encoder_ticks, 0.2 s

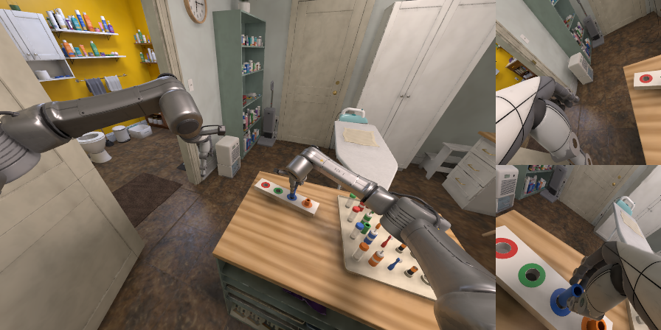R joints 50 46 -40 82 -150 83 -114, 737 -288 88, 1 -1 -100, 85 -53 2, 18, tips 16 33 134, 26 66 135, 7 68 136, -11 47 60. L joints 89 53 -65 101 -113 84 -113, 639 93 337, 0 0 -100, -100 0 0, 104, tips 9 10 133, 25 -112 135, 6 -113 135, -11 -113 131. Torso joints 786. Base. Camera 145 -8 662, 82 -7 -57, -8 -100 0
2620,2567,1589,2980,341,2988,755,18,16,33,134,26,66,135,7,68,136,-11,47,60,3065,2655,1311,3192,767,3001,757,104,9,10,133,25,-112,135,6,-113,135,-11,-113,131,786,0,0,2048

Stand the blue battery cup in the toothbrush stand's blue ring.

2617,2565,1587,2977,338,2984,757,3,15,47,130,24,62,133,6,60,132,-11,46,60,3065,2655,1311,3192,767,3001,757,104,9,10,133,25,-112,135,6,-113,135,-11,-113,131,786,0,0,2048
